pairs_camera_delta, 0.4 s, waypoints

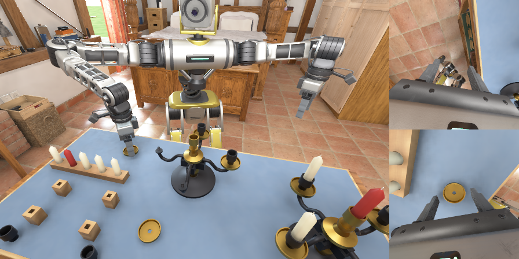R -241 61 672, -2 81 59, -43 -54 73, 76. L 391 -69 654, -1 81 59, -67 43 -60, 67. Base. Camera 488, 1 -81 -59

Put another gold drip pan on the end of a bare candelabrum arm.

R: position x=+1 y=+12 z=+8 | L: position x=+0 y=+0 z=+0 | base forward=+0 left=+0 turn_left=+0.0
